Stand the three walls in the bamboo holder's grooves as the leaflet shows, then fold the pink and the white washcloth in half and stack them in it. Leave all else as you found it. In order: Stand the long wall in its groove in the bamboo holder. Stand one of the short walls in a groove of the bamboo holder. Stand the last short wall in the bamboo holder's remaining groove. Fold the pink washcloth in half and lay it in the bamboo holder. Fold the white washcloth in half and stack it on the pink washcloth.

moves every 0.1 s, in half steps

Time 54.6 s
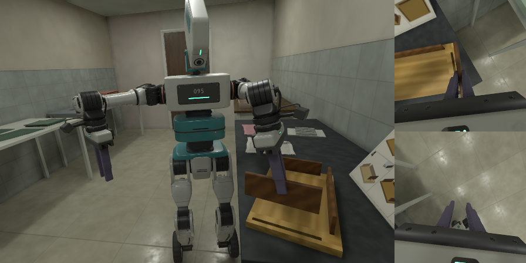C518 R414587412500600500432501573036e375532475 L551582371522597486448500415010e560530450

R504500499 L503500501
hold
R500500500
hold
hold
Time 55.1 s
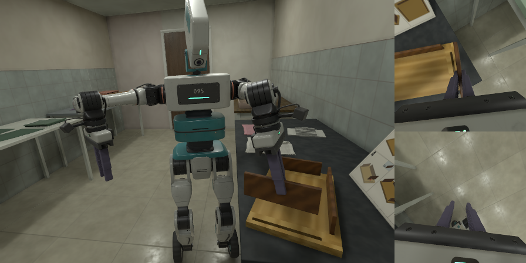C518 R414587412500600500432500573036e374532476 L551582371522597486448500415010e561530450

hold
L506502504
L515506512500498500500
L526512518501496502500
L530514523501496502500
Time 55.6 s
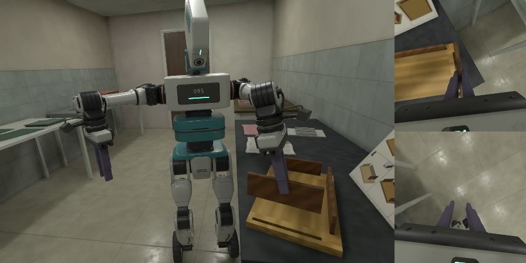C518 R414587412500600500432500573036e374532476 L555584373522597487449499414010e567533450

L527522522503496501500
L523532517503496503500
L514550510503498503500
L505566502501500504500
L502570499501500504500
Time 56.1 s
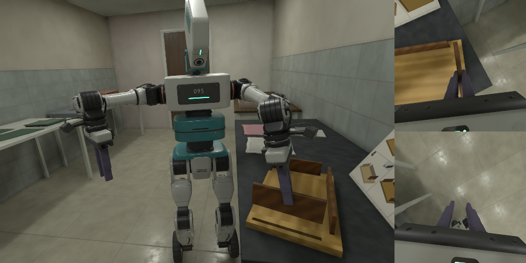C518 R414587412500600500432500573036e374532476 L559597376519597489451500413010e575541452

L502562499501500504500
L500548500
L498534501
L498524501
L499514498
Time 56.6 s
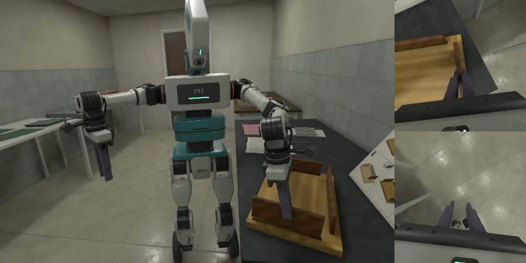C518 R414587412500600500432500573036e374532476 L559608376518598489451500413010e574547453

L502508499
L504506499
L506504498
L504502499499500498500
L500504500499500496500
